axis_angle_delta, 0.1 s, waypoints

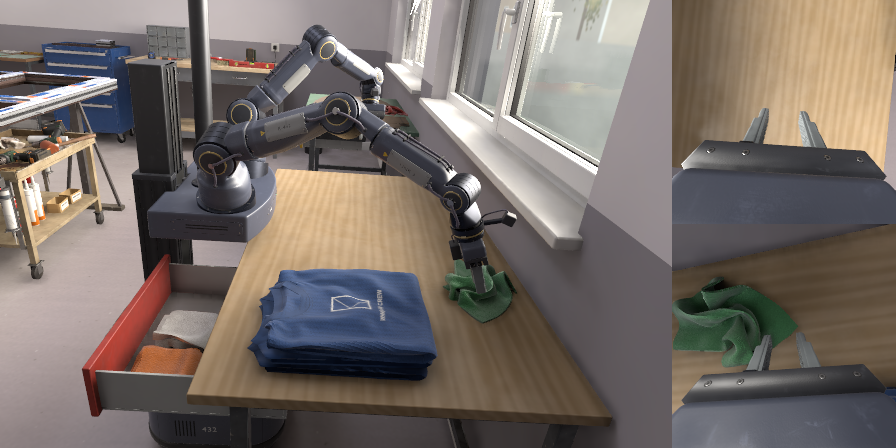R 689 -452 892, 35 -2 -94, -11 -99 -1, 35. L 489 376 1011, -1 -42 -91, -100 2 0, 43. Base. Camera 320 -1348 1421, 4 91 -41, 100 -1 7

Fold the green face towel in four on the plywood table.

right position: -0.1 -0.9 -1.1; rotation: 0.42 0.00 -0.91 8.6
left position: -0.1 0.0 0.0; rotation: -1.00 -0.07 -0.06 0.1
base: 0.1 0.0 0.0
